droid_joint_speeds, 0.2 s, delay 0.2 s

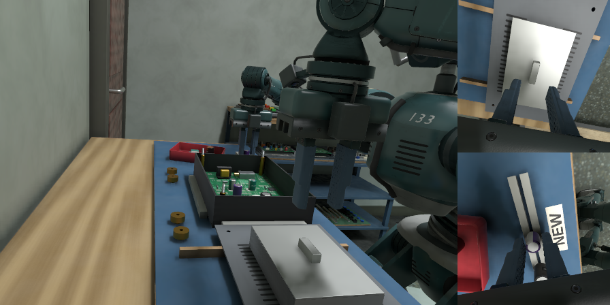R joints 103 65 -88 119 -78 100 -36, 378 -273 42, 0 0 -100, -100 -1 0, 23. L joints 135 51 -120 93 -63 96 126, 454 302 136, 0 1 -100, -100 -1 0, 34. Torso joints 248. Base. Camera 648 643 272, -22 -94 -24, -97 20 10

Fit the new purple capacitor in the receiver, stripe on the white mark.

[0.02, -0.01, 0.01, -0.01, 0.02, 0.02, 0.00, 1.00, 0.00, 0.00, 0.00, 0.00, 0.00, 0.00, 0.00, 0.69, 0.000, 0.000, 0.000, 0.00]
